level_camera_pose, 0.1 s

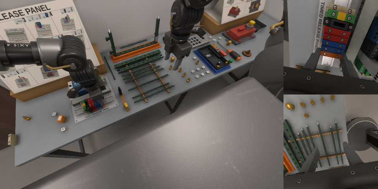R 133 411 390, 0 100 -1, 45 0 -89, 59. L -205 545 279, 0 100 0, -43 0 90, 49. Base. Camera 1387, 0 88 48, 100 0 0
R533603348500600499545500411059 L449636320500600500457500590049 B500500500

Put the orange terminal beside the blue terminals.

L449636320500600500457500590064
